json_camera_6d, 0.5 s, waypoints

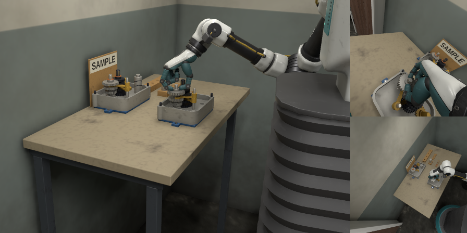R 3 -81 1232, -1 98 17, -100 0 -7, 8, tips 17 31 107, 18 62 109, 6 45 63, -10 43 56, -22 41 51. Base. Camera 1261, 4 -93 -36
{"arm": {"position": [0.003, -0.081, 1.232], "rotation": [0.065, 0.174, -0.983, -0.998, -0.001, -0.066], "gripper": 0.008, "thumb": [0.017, 0.031, 0.107], "index": [0.018, 0.062, 0.109], "middle": [0.006, 0.045, 0.063], "ring": [-0.010, 0.043, 0.056], "little": [-0.022, 0.041, 0.051]}, "base": [0.000, 0.000, 0.000]}

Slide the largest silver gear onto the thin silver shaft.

{"arm": {"position": [0.003, -0.076, 1.234], "rotation": [0.044, 0.172, -0.984, -0.999, -0.009, -0.046], "gripper": 0.000, "thumb": [0.019, 0.050, 0.096], "index": [0.022, 0.041, 0.094], "middle": [0.006, 0.045, 0.063], "ring": [-0.010, 0.044, 0.056], "little": [-0.021, 0.041, 0.051]}, "base": [0.000, 0.000, 0.000]}
